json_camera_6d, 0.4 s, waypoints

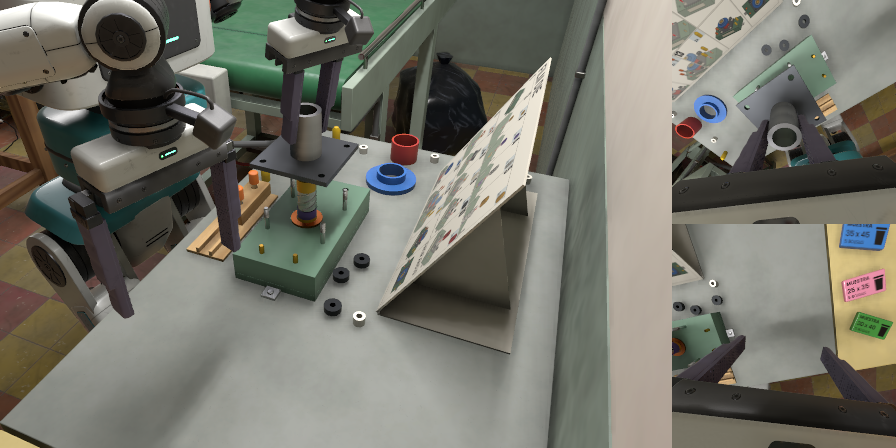R -169 48 575, -2 79 61, -66 45 -60, 128. L -46 -143 788, -15 68 71, -75 39 -53, 48. Base. Camera 577, 2 -79 -61
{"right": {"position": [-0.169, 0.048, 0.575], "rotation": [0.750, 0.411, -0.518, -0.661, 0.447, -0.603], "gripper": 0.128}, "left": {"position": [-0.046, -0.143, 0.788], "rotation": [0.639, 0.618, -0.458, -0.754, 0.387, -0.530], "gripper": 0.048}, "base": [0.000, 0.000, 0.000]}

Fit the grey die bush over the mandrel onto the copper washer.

{"right": {"position": [-0.169, 0.047, 0.575], "rotation": [0.755, 0.412, -0.511, -0.656, 0.452, -0.605], "gripper": 0.128}, "left": {"position": [-0.045, -0.125, 0.788], "rotation": [0.642, 0.613, -0.460, -0.752, 0.388, -0.533], "gripper": 0.037}, "base": [0.000, 0.000, 0.000]}
